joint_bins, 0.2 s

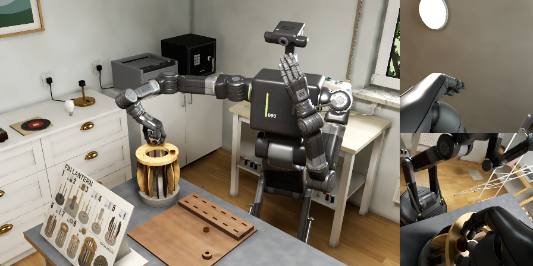R joints 73 87 -69 83 125 -104 -103, 310 -496 1081, 1 1 -100, -24 97 0, 32, tips 15 23 125, 24 70 125, 6 70 125, -10 40 66, -21 39 59. L joints 29 -2 -18 136 -60 25 -167, 221 38 1453, -58 -62 53, -65 -4 -76, 96, tips 15 12 123, 21 -106 124, 4 -106 125, -13 -107 122, -28 -104 102. Torso joints 380. Base. Camera 1668 295 1885, -83 -35 -44, -39 92 0

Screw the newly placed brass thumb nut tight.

128 124 130 126 125 120 119 59 128 133 128 128 124 128 129 125 128 128 128 128 128 128 128 128 128 128 128 128 128 128 255 128 128 128 128 128 128 128 128 128 128 128 128 128 128 128 128 128 128 128
